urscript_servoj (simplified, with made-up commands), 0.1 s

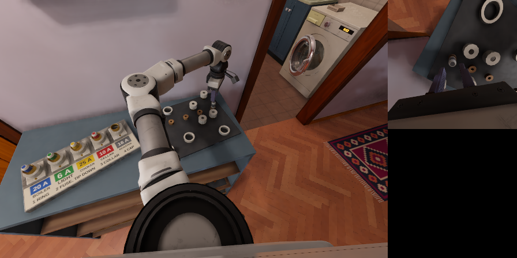R joints -25 94 94 77 85 87 65, 828 -144 896, -1 0 -100, -89 45 1, 33. Torso joints 636. Base. Camera 244 -5 1419, 60 -4 -80, -6 -100 0
servoj([-0.4302, 1.6331, 1.6415, 1.3451, 1.4905, 1.5231, 1.1282])
rq_move(178)
set_torso([0.636])
set_base([0.000, 0.000, 0.0000])

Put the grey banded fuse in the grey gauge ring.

servoj([-0.4291, 1.6152, 1.6564, 1.3480, 1.5043, 1.5043, 1.1242])
